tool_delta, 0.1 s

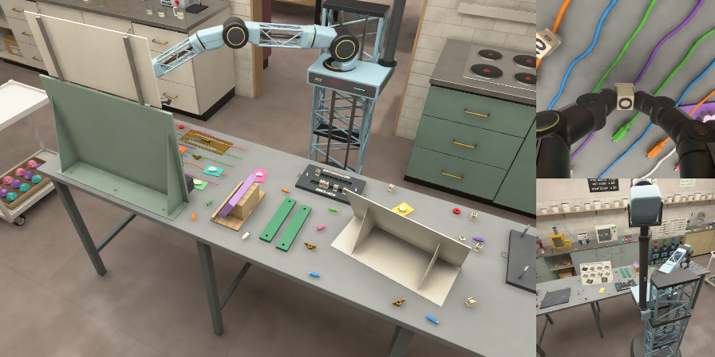R -575 1143 1668, 1 100 -9, 12 -9 -99, 12, tips 0 -20 176, 30 100 174, 0 16 178, -30 101 174. Base. Camera 1192, -1 66 75, 100 1 0

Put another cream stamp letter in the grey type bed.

R518513465500500501488t500508497i500497501m500487495r500497502
